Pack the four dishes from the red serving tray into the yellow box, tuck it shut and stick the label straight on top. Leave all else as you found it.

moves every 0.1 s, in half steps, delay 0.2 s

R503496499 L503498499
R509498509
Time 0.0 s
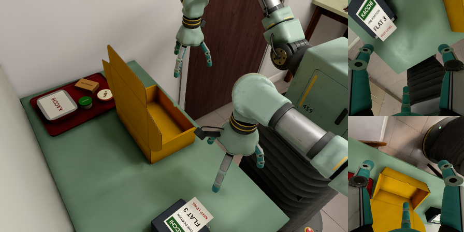C546 R519638452500600500549500413142t500418647i571541647m429541647e566560501 L543640345500600500450500587142t500582647i571459647m429459647e592586295

R522498524
R538498545
R555496566
R557496570
R550496562
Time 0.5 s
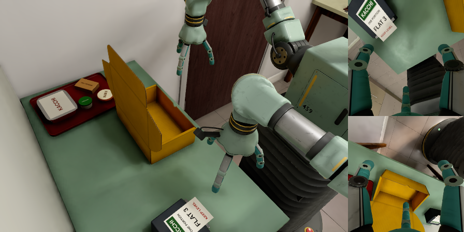C546 R524639458500600500549500413142t500418647i571541647m429541647e573562507 L542640345500600500450500587142t500582647i571459647m429459647e592586295

R535498542
hold
hold
hold
hold
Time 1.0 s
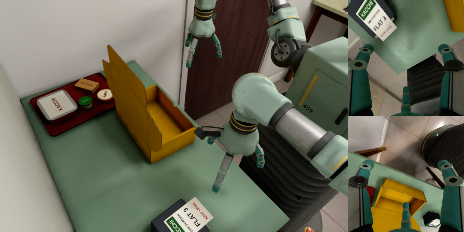C546 R530639467500600500549499413142t500418647i571541647m429541647e582563512 L543640345500600500450500587142t500582647i571459647m429459647e592586295

hold
hold
hold
R505494498
R505492498
hold
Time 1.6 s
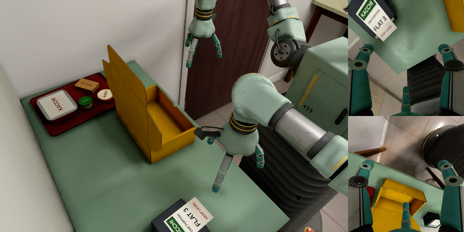C546 R530639467500600500549500413142t500418647i571541647m429541647e582563512 L543640345500600500450500587142t500582647i571459647m429459647e592586295

hold
hold
hold
Re499486488
Re506462470
Re511440450
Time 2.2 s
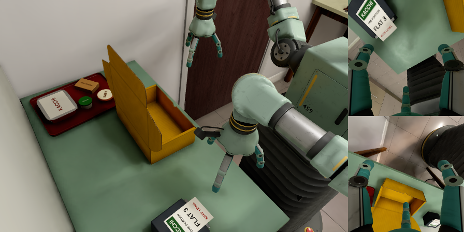C546 R531638467500600500549500413142t500418647i571541647m429541647e583562511 L543640345500600500450500587142t500582647i571459647m429459647e592586295

Re511432436
Re509430431
Re504434427
Re502448436
hold
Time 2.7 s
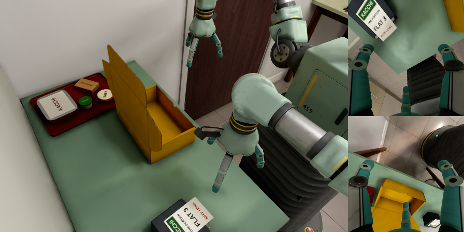C546 R531638467501600500550500413142t500418647i571541647m429541647e586549499 L543640345500600500450500587142t500582647i571459647m429459647e592586295

hold
hold
hold
hold
hold
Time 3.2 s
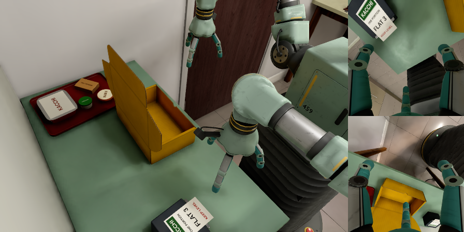C546 R531638467500600500549500413142t500418647i571541647m429541647e586545494 L543640345500600500450500587142t500582647i571459647m429459647e592586295

B499497503
B497491512
B495482524
B492472537
B490463548
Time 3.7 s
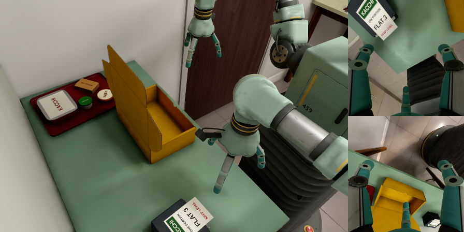C546 R528638466500600500552500415142t500418647i571541647m429541647e582545496 L544641344500600500447500585142t500582647i571459647m429459647e595586297

B488456557
B487450564
B487445571
B486442576
B486440578
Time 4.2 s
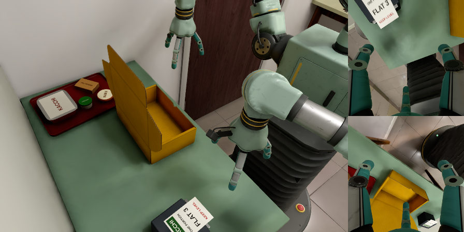C546 R508638464500600500570500428142t500418647i571541647m429541647e555545505 L551640349500600500430500571142t500582647i571459647m429459647e610586313

B486440578
B486441576
B486444572
B487448567
B488454560
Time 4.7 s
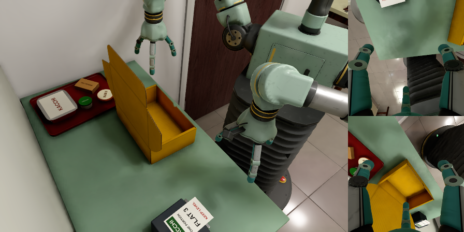C546 R484638454501600500587500451142t500418647i571541647m429541647e517545506 L557640356500600500413500549142t500582647i571459647m429459647e625586338

B490461551
B492470540
B494479529
B496488517
hold
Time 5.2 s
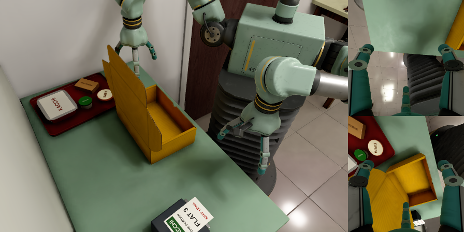C546 R471638445501600500594499467142t500418647i571541647m429541647e495545502 L560640361500600500405500533142t500582647i571459647m429459647e631586355

hold
hold
hold
hold
hold
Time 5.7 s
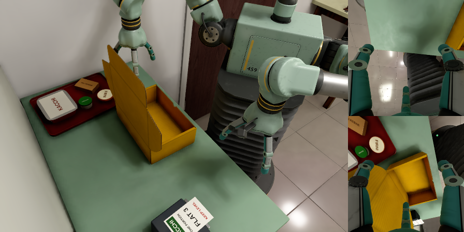C546 R471638444500600500595500468142t500418647i571541647m429541647e494545502 L561641361500600500405500532142t500582647i571459647m429459647e631586357

hold
hold
hold
R502496501 L504496502
Re503510499 Le496504505
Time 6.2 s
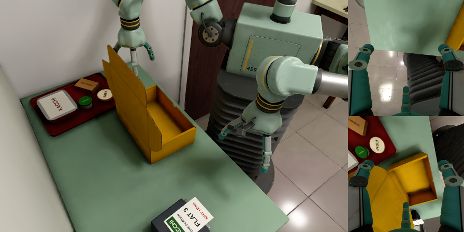C546 R470638444500600500595500468142t500418647i571541647m429541647e494545502 L561640361500600500405500532142t500582647i571459647m429459647e631586357

R501496503e508520502 L501496503e497508507
Re513530504 Le496514509
Re513534506 Le497514512
R504496502e508534506 Le497514510
R504498502e505528504 L504498502e497512507
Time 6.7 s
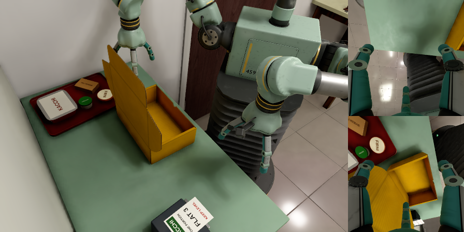C546 R470638444500600500595500468142t500418647i571541647m429541647e496549503 L560640361500600500405500532142t500582647i571459647m429459647e631588358

Re499518502
hold
hold
hold
Rt500499499i501501499m499501499
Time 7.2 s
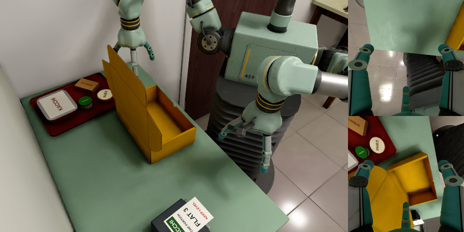C546 R470638444500600500595500468142t500418647i571541647m429541647e497553504 L561640361500600500405500532142t500582647i571459647m429459647e630589359

Rt500493496i507504496m493504496
Rt500483490i515509491m485509491
Rt500477484i521512485m479512485
Rt500480484i519511485m481511485
hold
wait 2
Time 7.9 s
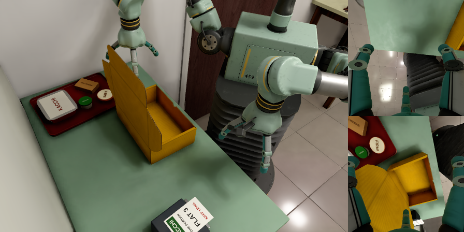C546 R470638444500600500595500468142t500393629i592553632m408553632e497553504 L561640361500600500405500532142t500582647i571459647m429459647e630589359

hold
R487496514500496500500t500507506i493496505m507496505e485516513
R466498528500488500500t500512510i488493508m512493508e469534532
R437502543500464500500t500512510e444564553
R414508550500440500500t500510508i490494507m510494507e429584555
R404516543500420500500t500504502i496498502m504498502e431578538
